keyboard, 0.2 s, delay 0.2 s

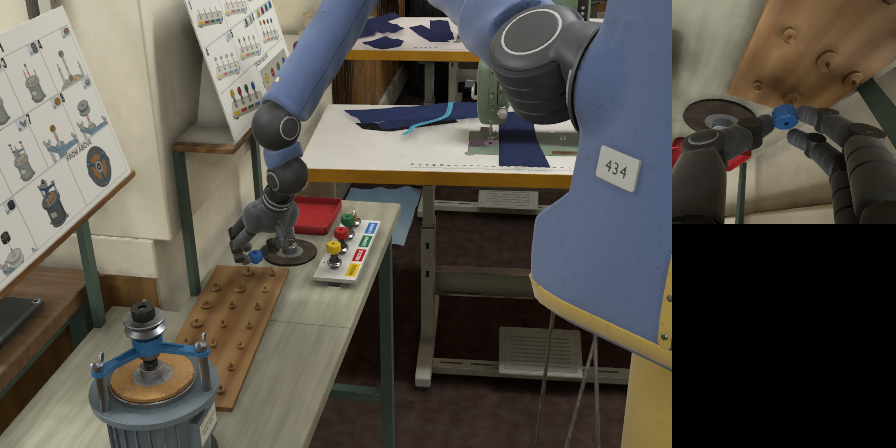R -200 867 1659, -32 83 46, -91 -15 -38, 18, tips 0 -22 176, 15 23 178, -15 14 176. Base. Camera 936, -2 44 90, 100 4 0

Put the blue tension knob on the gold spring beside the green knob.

> d35 r10 w34 x14 middle 0 -1 -1
